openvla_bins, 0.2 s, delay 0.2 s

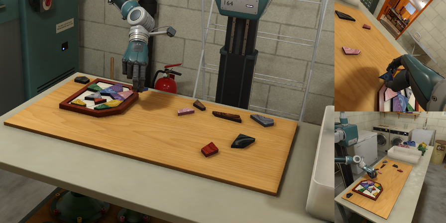R -89 -79 1505, -8 96 26, -3 26 -96, 25, tips 15 27 124, 24 67 126, 6 68 125, -10 42 59, -22 40 54. Base. Camera 656, 7 -90 -43

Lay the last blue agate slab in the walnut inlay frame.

100 118 146 125 128 128 26 128 128 128 128 128 128 128 128 128 128 128 128 128 128 128 128 128 128
